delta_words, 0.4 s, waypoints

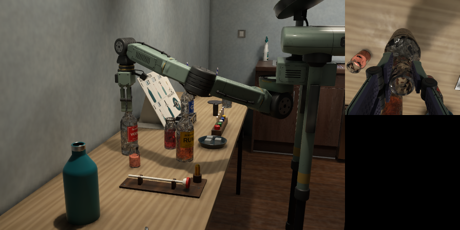R -186 350 1444, 0 100 0, 16 0 99, 26. Base. Camera 558, 0 26 97, 100 0 0

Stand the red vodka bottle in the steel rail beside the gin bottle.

R up 14 tipaway 0 close 26 B500500500
